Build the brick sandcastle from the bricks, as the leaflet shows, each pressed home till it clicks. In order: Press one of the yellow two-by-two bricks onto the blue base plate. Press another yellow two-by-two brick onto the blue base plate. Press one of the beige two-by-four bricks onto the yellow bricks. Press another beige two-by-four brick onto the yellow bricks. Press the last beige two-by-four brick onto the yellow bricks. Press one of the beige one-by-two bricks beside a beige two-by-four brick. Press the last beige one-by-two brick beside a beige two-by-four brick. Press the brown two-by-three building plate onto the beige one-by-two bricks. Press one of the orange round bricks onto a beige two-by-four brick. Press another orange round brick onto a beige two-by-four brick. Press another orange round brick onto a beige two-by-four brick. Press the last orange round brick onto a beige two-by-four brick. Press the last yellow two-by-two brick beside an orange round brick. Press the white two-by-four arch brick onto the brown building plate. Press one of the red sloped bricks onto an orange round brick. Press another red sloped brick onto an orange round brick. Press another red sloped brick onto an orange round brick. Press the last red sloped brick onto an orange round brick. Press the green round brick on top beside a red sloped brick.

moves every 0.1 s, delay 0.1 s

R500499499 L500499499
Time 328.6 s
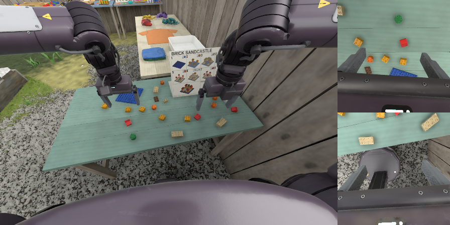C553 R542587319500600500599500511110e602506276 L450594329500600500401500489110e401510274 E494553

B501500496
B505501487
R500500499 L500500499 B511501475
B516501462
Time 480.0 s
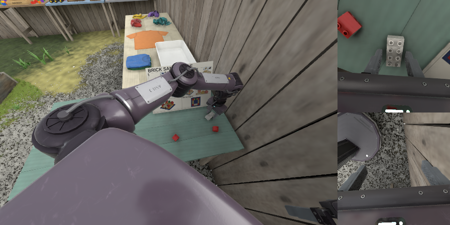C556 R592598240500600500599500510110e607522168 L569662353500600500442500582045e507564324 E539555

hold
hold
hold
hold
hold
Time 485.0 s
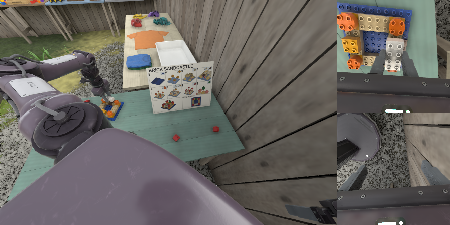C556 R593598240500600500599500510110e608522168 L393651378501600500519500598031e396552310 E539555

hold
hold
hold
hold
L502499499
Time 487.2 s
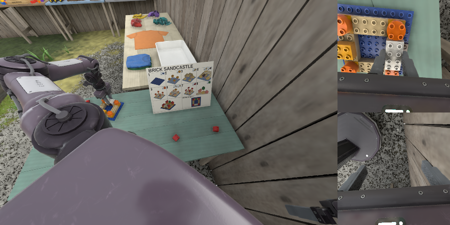C556 R593598240500600500599500510110e608522168 L393657379500600500519500598031e397552313 E539555

L500508498500500500500
L500508498
L500504498
L500501498
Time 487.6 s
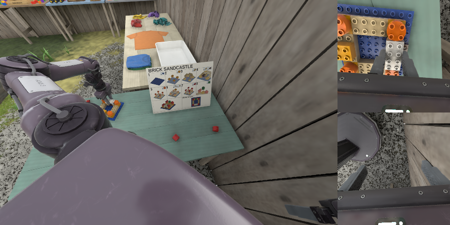C556 R592598240500600500599500510110e608521169 L393658380500600501519499598031e398553314 E539555

L500500498
hold
hold
L500500498500500500514
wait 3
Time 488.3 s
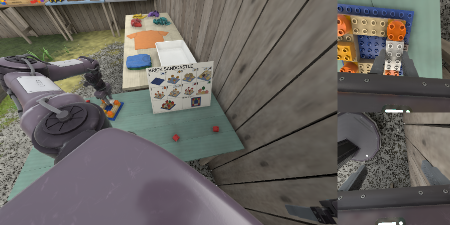C556 R592598240500600500599500510110e608521168 L393658379500600500519500598031e398552313 E539555

hold
L500499499
L500496499
L500486499
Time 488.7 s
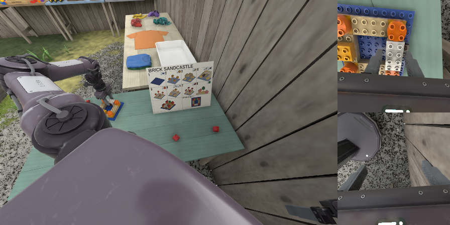C556 R593598240500600500599500510110e608522168 L393658379500600500519500598045e398552313 E539555

L500477496
L502480484500504500500
L503487469500510500500e481501470
L505494450500516500500
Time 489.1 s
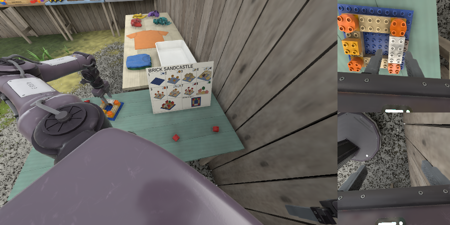C556 R593598240500600500599500510110e608522168 L393651376500600500522500598045e394551308 E539555

L506499436500520500500
L507502431500522500500
L508503431500522500500e488491443
L508505431500522500500e493489443
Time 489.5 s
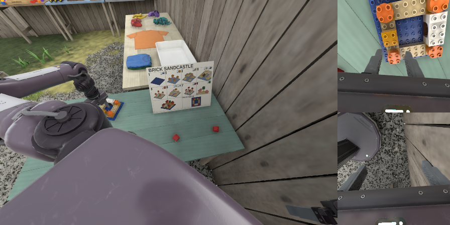C556 R593597240500600500599500510110e608521168 L396650351500600500548500588045e385549285 E539555

L508507431500523499500e499486447
L507509431499523499500e504473456
L507509433499521500500e509458473
L506510446500517500500e510458492
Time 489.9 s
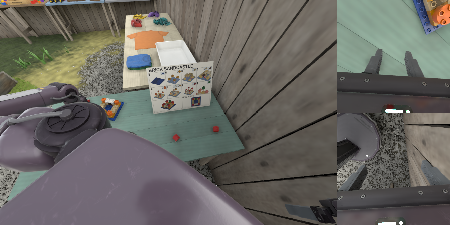C556 R593597240500600500599500510110e608521169 L399653321500600500575500566045e384541262 E539555

L504511461500512499500e507470502
L502507480500506499500e504486506
L500503494500502500500e501496503
hold
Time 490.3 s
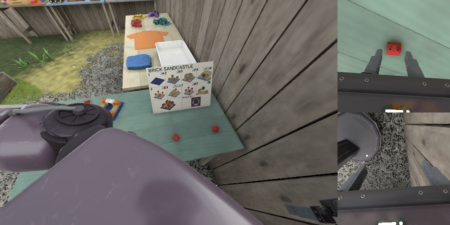C556 R593598240500600500599500510110e608521169 L401657304500600500586500550045e387528261 E539555

hold
hold
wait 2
L499500499
hold
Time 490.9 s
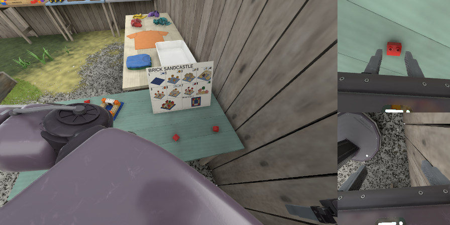C556 R593597240500600500599500510110e608521169 L401657304500600500587500550045e387528261 E539555

hold
hold
L500507500e499500511
L500514500e498501521
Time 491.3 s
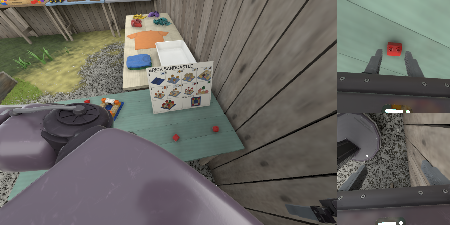C556 R593597240500600500599500510110e608521169 L401658304500600500587500550045e387528261 E539555

L500514500e498502520
L499511499e499502516
L500506499
hold
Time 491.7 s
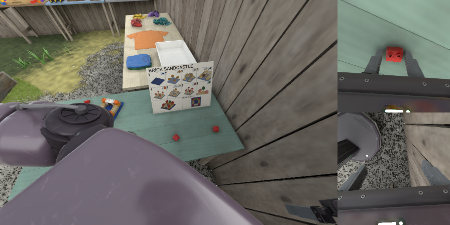C556 R593598240500600500599500510110e608521169 L401664303500600500587500550045e387529269 E539555

L500499499
hold
L500500499500500500460
L500500499500500500460
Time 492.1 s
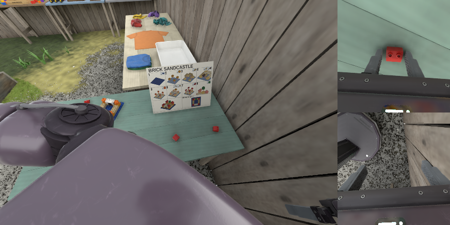C556 R593598240500600500599500510110e608521169 L401664304500600500587500550045e387529270 E539555

L499499499500500500460
L499499499500500500460
L500500499500500500469
hold
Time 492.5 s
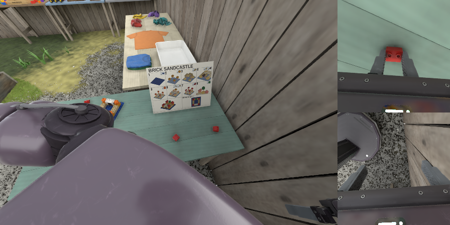C556 R593598240500600500599500510110e608521169 L401664303500600500587500550030e387529270 E539555

L500499500
L500494500
L500489501500499500500e504488502
L499484510500494500500e505486507
L500481524500488500500
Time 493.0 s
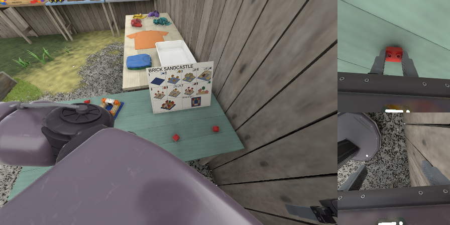C556 R593597240500600500599500510110e608521169 L401662304500600500586500551030e387526270 E539555

L499481539500481500500
L498482551500475500500
L498484555500472500500
L498487555500472500500
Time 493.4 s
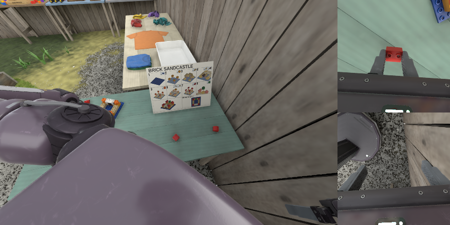C556 R593598240500600500599500510110e608521169 L400653320500600500569500572030e387526275 E539555

L499489556501473500500e499520528
L499492553501474500500e501522530
L499498542500478500500e503519529
L499504530500484500500e504515524
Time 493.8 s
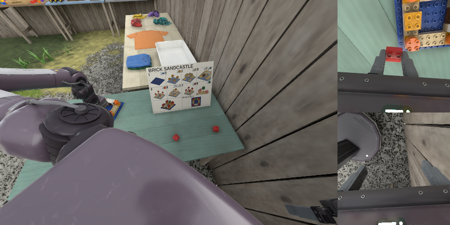C556 R593597240500600500599500510110e608521168 L400649345500600500534500594030e387534286 E539555

L499504515501492500500
hold
hold
L500499498
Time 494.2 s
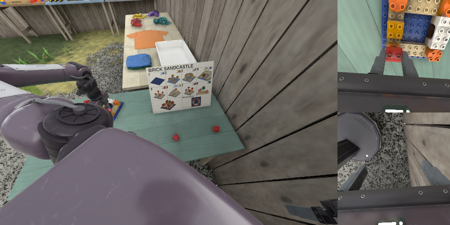C556 R593597240500600500599500510110e608521168 L399650353500600500519500598030e388538292 E539555

hold
hold
L501501499
L501503499
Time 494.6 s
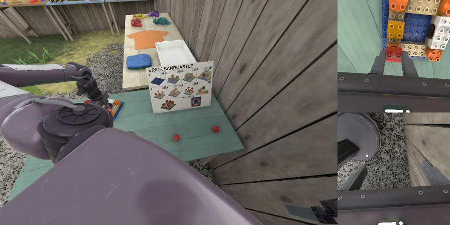C556 R593597240500600500599500510110e608521168 L399650353500600500519500598030e388538293 E539555

L501504499
L500505499
L500505499
L500507499500500501500
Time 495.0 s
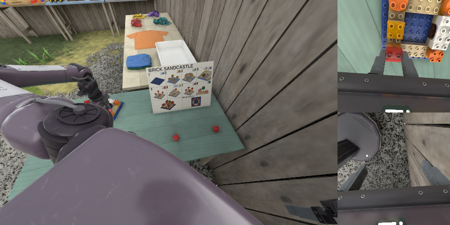C556 R593597240500600500599500510110e608521168 L399652354501600500519500598030e388539294 E539555

L500510499
L500511499
L500508499
L500505499
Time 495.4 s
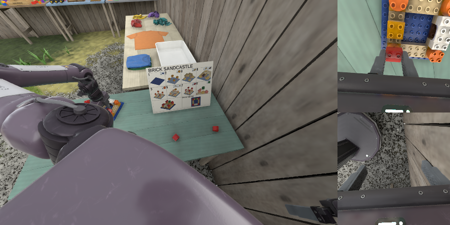C556 R592598240500600500599500510110e608521169 L399652354500600500519500598030e388539295 E539555

L500504499
hold
hold
hold
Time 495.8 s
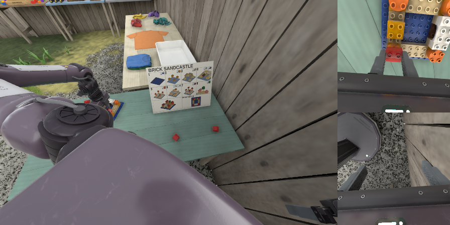C556 R593597240500600500599500510110e608521169 L399652354500600500519500598030e388539294 E539555

L500500499
L500497499
hold
L501498498
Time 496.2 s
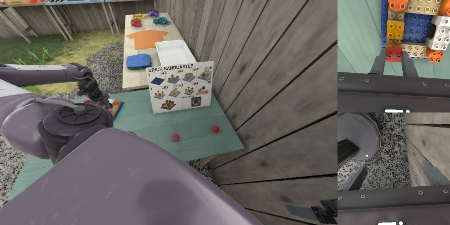C556 R593597240500600500599500510110e608521168 L399651353500600500519500598030e389538293 E539555

L501501498
L500504498
L500506499
L500507499
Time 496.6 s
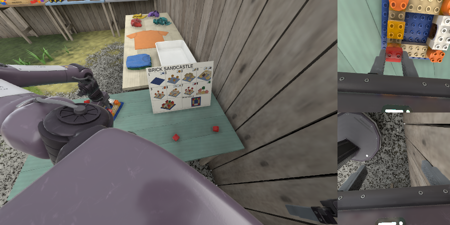C556 R593597240500600500599500510110e608521168 L399652353500600500519500598030e388539294 E539555

L500510499
L500509499
L500505499
L500501499
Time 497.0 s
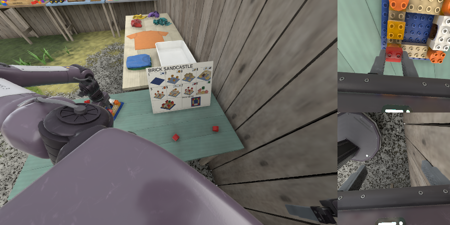C556 R592598240500600500599500510110e608521169 L399653354499600500519500598030e388539296 E539555

L500500499
hold
hold
L500500499500500500515
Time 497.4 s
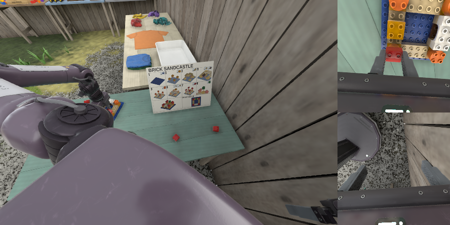C556 R593597240500600500599500510110e608521168 L400653353500600500519500598030e389539294 E539555

hold
hold
hold
hold
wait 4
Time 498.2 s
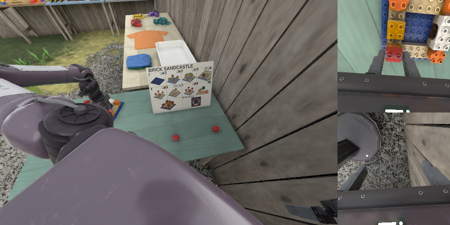C556 R593597240500600500599500510110e608521168 L400653353500600500519500598043e389539295 E539555

hold
L500497498
L500486498
L502477498500501500500
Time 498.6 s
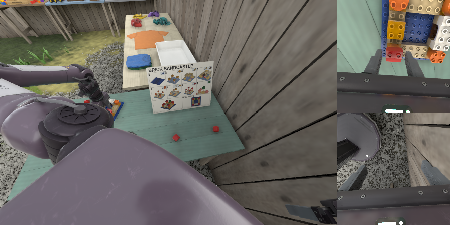C556 R593597240500600500599500510110e608521168 L400652353500600500519500598045e389539294 E539555

L513481494500507499500
L527491489500515500500e498498494
L544498484500525500500e500501501
L557501480500533500500e502502507
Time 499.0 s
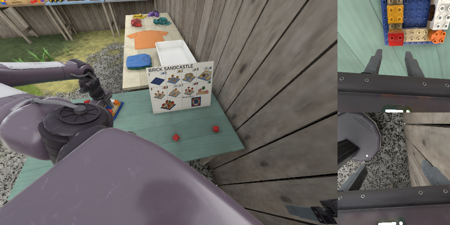C556 R593597240500600500599500510110e608521168 L408646350500600500535500594045e388537291 E539555

L562503477500535500500e503504512
L562504476500535500500e506508520
L562504476500536500500e508511525
L562505477500536500500
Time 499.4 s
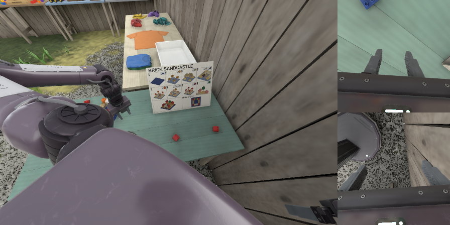C556 R593598240500600500599500510110e608521168 L435647341499600500578500562045e389539296 E539555

L562505476500535500500
L562505477500535499500
L562506477500535499500
L562507477500535500500
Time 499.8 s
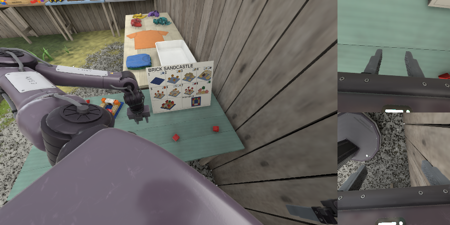C556 R592597240500600500599500510110e608521168 L463649331500600500599500512045e397547312 E539555

L561507477500535500500e549536544
L562507477500535500500e559533541
L562508477500535500500e567525537
L560509476499534500500e572514531
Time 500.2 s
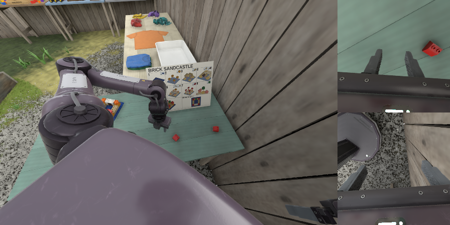C556 R592597240500600500599500510110e608521168 L490653321500600500591500458045e417563331 E539555

L549509481500528500500e563504522
L534508487500520499500e547497512
L517505492500511499500e526495506
L504501497
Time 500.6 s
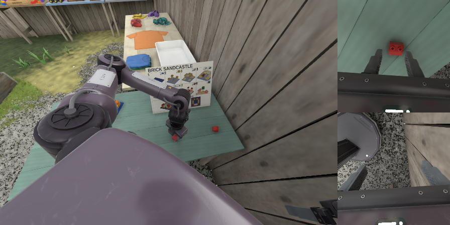C556 R592598240500600500599500510110e607521168 L509657314500600500569500427045e443566341 E539555

hold
hold
L499507500
L500514500
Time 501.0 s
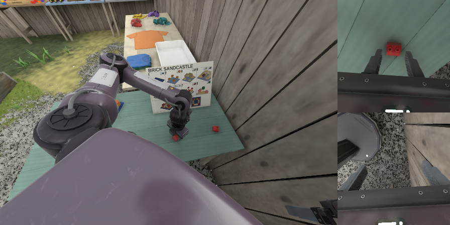C556 R592597240500600500599500510110e608522168 L510658314500600500568500427045e446565342 E539555

L500515500
L499511500
L498506500
hold
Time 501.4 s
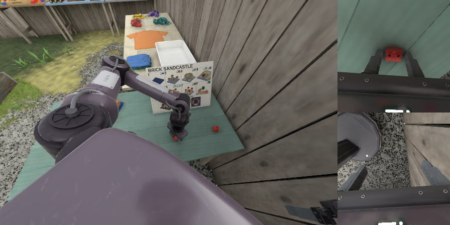C556 R592598240500600500599500510110e607522168 L509664314500600500568500427045e446568341 E539555

hold
hold
L500500499500500500460
L500500499500500500460
L499499500500500500460
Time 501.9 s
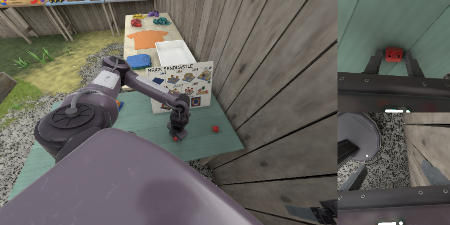C556 R592598240500600500599500510110e607522168 L510664314500600500568500427045e446568341 E539555

L499499500
L499499499500500500460
hold
L499497500
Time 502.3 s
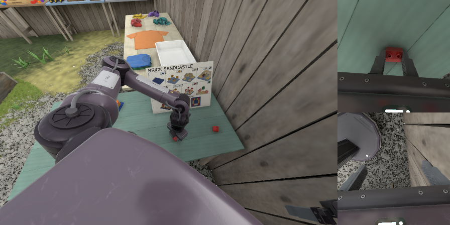C556 R592598240500600500599500510110e607522168 L509664314500600500568500427030e447568341 E539555

L499492500
L493489504500496500500
L481489511500488500500
L465489520500479500500
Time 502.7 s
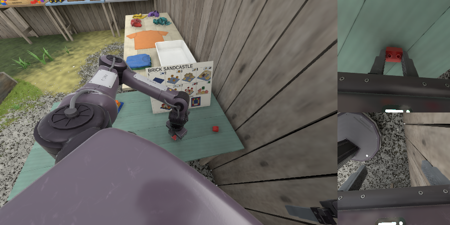C556 R592598240500600500599500510110e607522168 L507661316500600500572500430030e444567341 E539555

L450490529500471500500
L441491534500466500500
L439491535500465500500
L440491535500465500500
